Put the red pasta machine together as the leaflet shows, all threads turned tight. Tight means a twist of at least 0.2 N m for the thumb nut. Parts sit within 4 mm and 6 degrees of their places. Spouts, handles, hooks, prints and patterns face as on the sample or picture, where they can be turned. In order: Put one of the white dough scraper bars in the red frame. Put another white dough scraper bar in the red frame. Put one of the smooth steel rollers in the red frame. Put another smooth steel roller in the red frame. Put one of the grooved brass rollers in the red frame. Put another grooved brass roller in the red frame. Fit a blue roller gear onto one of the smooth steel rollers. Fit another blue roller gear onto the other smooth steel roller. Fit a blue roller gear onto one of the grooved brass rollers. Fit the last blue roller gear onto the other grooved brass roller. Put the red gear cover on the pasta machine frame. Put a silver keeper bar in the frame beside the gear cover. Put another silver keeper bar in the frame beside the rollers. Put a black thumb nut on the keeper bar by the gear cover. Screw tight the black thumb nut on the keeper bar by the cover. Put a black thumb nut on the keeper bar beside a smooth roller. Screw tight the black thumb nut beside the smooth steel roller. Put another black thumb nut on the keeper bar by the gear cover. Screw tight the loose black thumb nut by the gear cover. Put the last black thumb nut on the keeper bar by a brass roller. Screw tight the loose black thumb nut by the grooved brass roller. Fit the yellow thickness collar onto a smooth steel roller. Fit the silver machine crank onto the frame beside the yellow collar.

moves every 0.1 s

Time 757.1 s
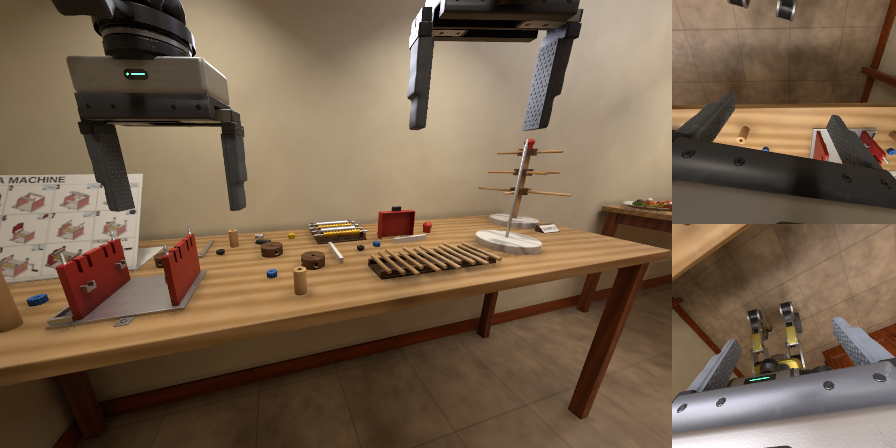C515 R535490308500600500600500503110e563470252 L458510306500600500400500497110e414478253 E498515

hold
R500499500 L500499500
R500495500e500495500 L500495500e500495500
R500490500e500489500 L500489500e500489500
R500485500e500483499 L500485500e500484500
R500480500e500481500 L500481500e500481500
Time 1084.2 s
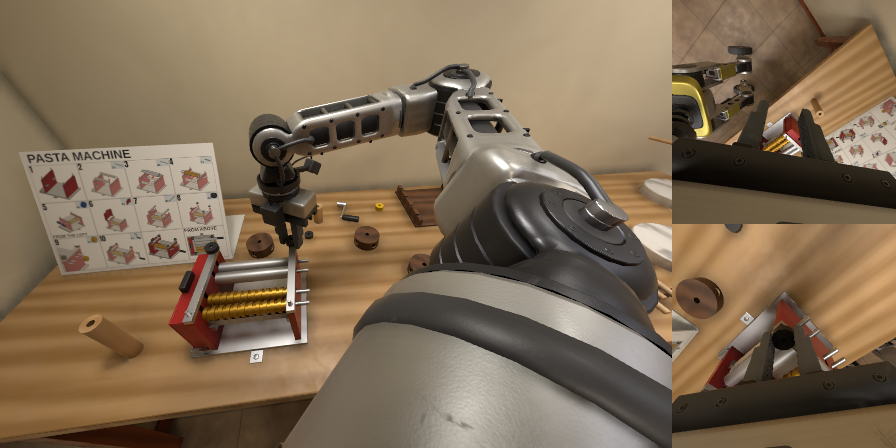C542 R476584330500600500592500462024e546521346 L403514233500600500433500574037e403488167 E448542

R501500499500557500500e501498500
R501500499500557500500
R501500499500557500500
R502500499500557500500
R502500499500557500500e503499500
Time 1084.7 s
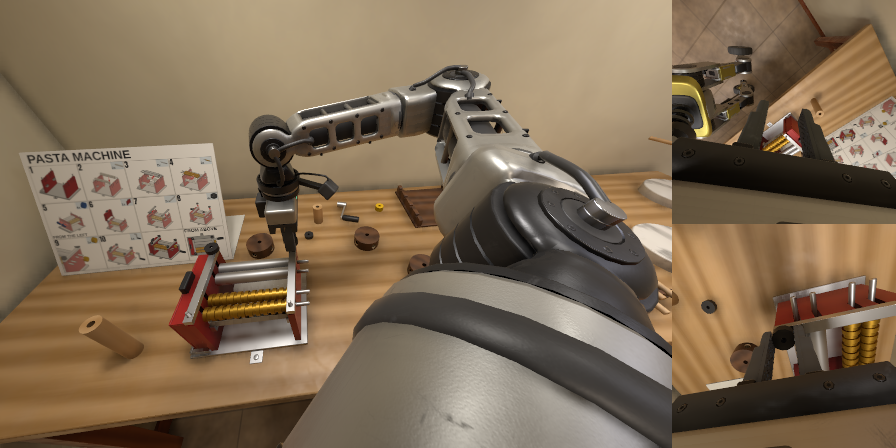C542 R475585330500600500512500401024e546522346 L403515233500600500433500574037e403489167 E448542

R502500498500557500500
R502500498500557500500
R502500498499557500500e500498499
R502500497499557500500
R501500497499557500500
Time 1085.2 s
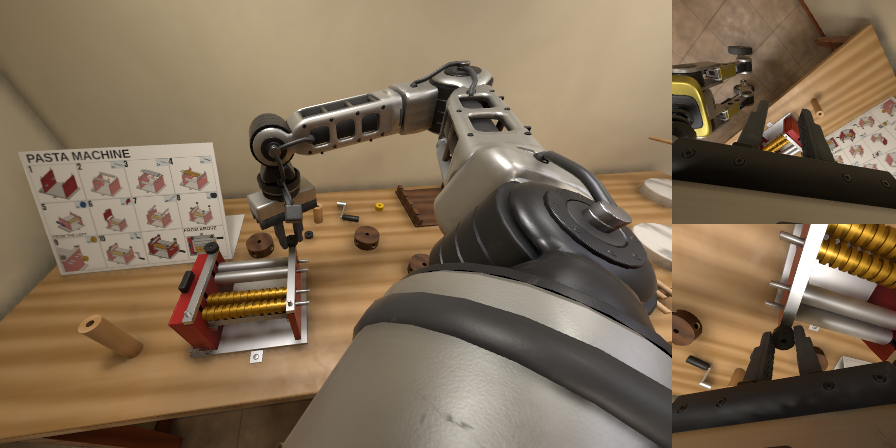C542 R476584330500600501414500450024e546520346 L403514233500600500432500574037e403488167 E448542

R501500497499557500500
R501500497499557501500
R501500497499557501500e502499500
R500500497499557501500
R500500497499557501500
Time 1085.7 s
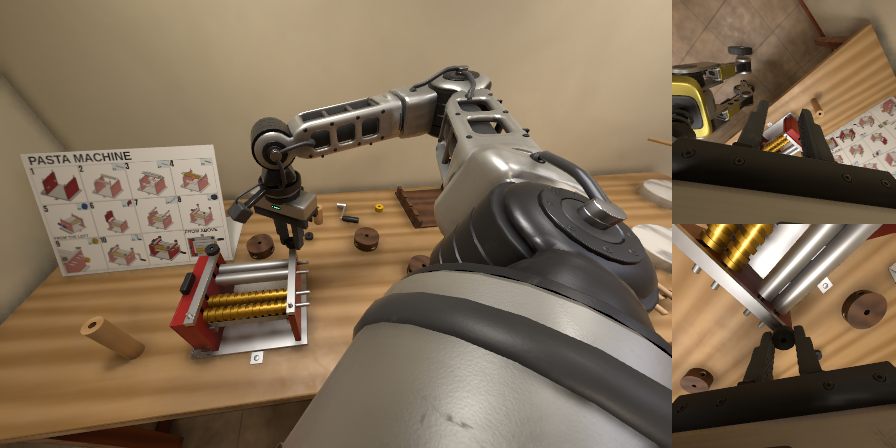C542 R476586330500600501409500541024e546522346 L403515233500600500433500574037e403489167 E448542

R500500497499553501500
R500500497499534500500e499497499
hold
hold
hold
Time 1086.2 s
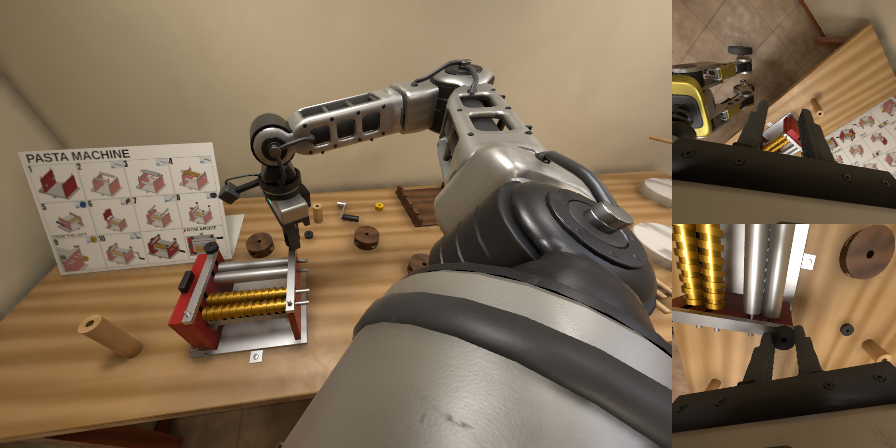C542 R476584330500600500450500586024e546520345 L403514233500600500433500574037e403488167 E448542

R500500500500500500500
hold
hold
hold
R499500498500498500510
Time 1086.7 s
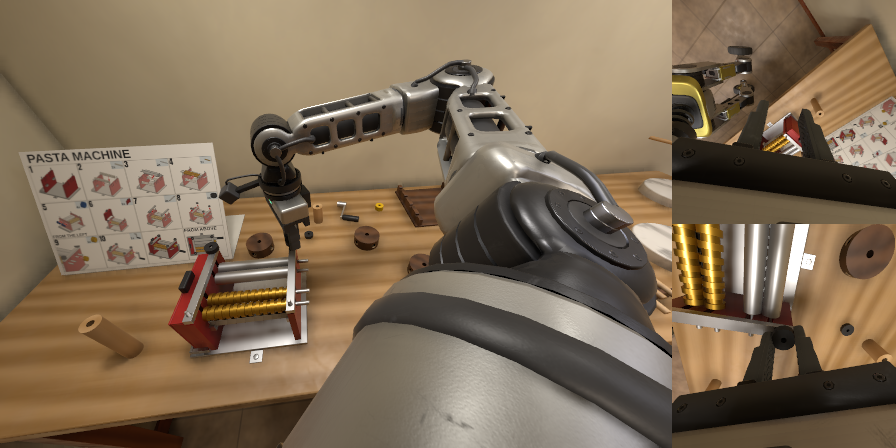C542 R476585330500600500450500587024e546520346 L403514233500600500433500574037e403488167 E448542

R499500498500494500500
R499500498500475500500
R500500499500455500500
R500500500500445500500
R500500500500443500500e501499500
